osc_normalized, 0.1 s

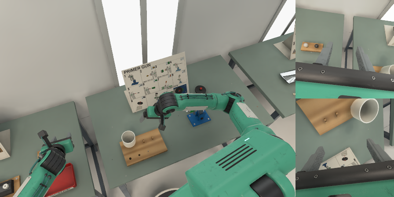R 510 -79 245, 25 25 -94, 37 87 33, 96. L 616 324 337, 74 -20 -65, -27 -96 0, 53. Base. Camera 114 189 1180, 46 -29 -84, -55 -84 -1

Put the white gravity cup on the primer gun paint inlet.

[0.028, 0.134, -0.045, -0.120, 0.024, 0.229, -0.74, 0.000, 0.000, 0.000, 0.000, 0.000, 0.000, 0.03, 0.000, 0.000, 0.000]
